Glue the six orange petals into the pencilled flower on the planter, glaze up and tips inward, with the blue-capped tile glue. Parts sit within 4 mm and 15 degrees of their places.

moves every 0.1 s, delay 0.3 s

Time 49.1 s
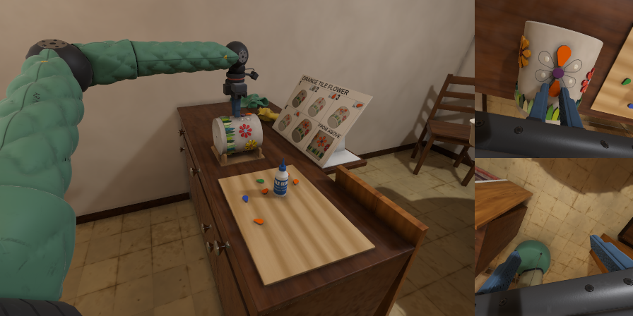C531 R677541298500600500587500451110e680511173 L497580463499600501537501407018e401521380 E530530

hold
L499500499500500500510
L499500499500500500504
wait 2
L499495499
L499487499
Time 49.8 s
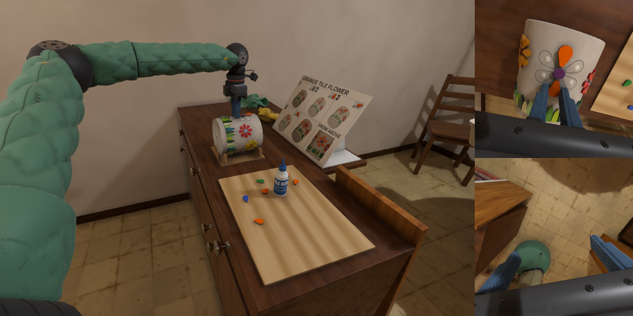C531 R677541298500600500587500451110e680511173 L497580463499600500538501408022e401521380 E530530

L500479496500501500500
L501474490500502500500
L504478476500504500509e499491497
L507484459500507500500e491492494
L509497446500509500500e487498494
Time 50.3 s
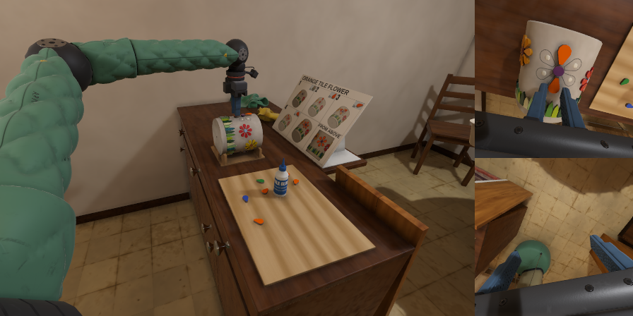C531 R677541298500600500587500451110e680511173 L498575462499600500537501407022e401519379 E530530

L509511441500510500500e485506495
L510522439499510500500e487510497
L509526441499510499500e490509498
L510528441499510499500e493508499
L509529441499510500500e494509500
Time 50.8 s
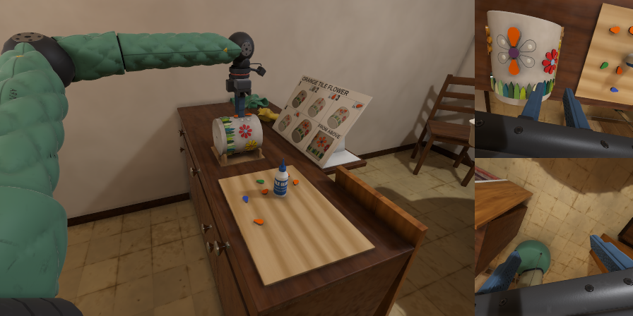C531 R677541298500600500587500451110e680511174 L502573439499600501524502403031e391518375 E530530

L510529440499510500500e498509502
L510530440499510500500e500508503
L510530440499509499500e504507504
L510530441499509499500
L510529441499510500500
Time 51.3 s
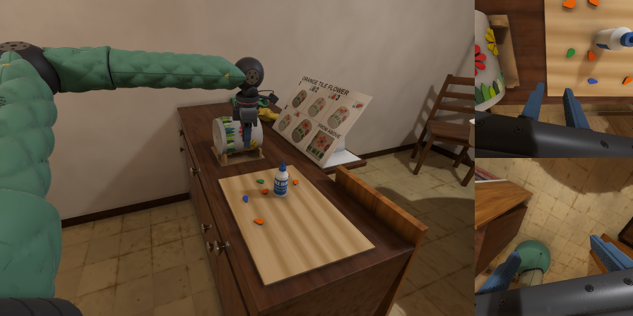C531 R677541298500600500587500451110e680511174 L508588409499600501506501400031e387522373 E530530

L510529441499510500500
L509528442499509500500e517504510
L508526446500509499500e520502510
L507521455500508499500e520503510
L505516467499506500500e517503509
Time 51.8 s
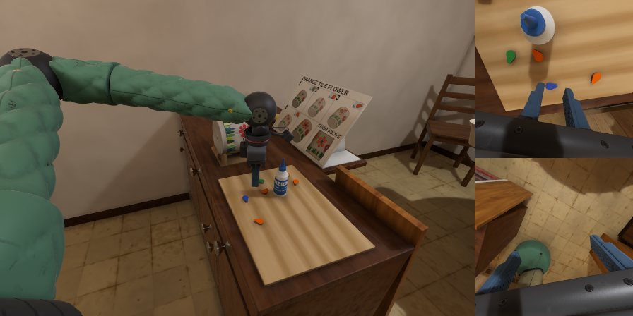C531 R677541298500600500587500451110e680511174 L514604379500600500489500401031e391525376 E530530

L503508481
L500503492
L499500498500500499500
hold
hold
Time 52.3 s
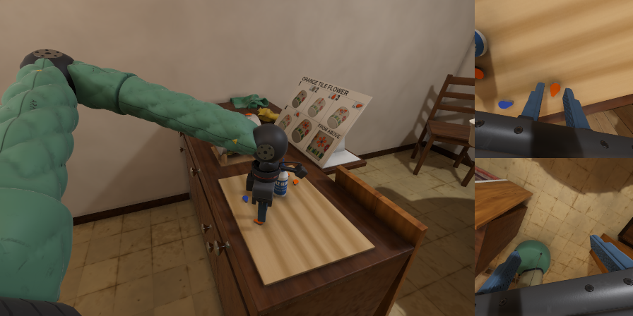C531 R677541298500600500587500451110e680511174 L517612361499600500479500402031e396525379 E530530

L499504499500502500500
L499510499500504500500
L499514499500504500500
L500512499500504500500
L499507499
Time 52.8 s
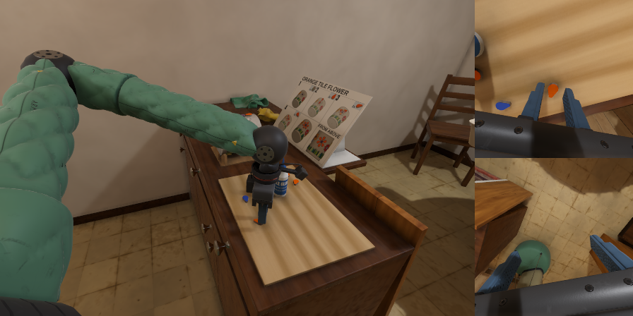C531 R677541298500600500587500451110e680511174 L517614361500600500477500403031e397526380 E530530

L499502500
hold
L499499499500500500484
hold
hold
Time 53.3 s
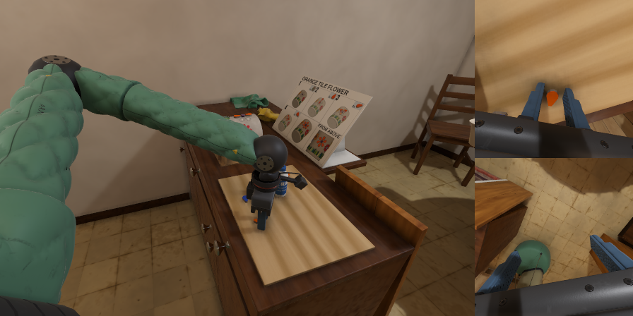C531 R677541298500600500587500451110e680511174 L517619361500600500473500404031e398528381 E530530

hold
hold
L499499500500500499497
L499499500500500499497
L498499500500500500497
hold
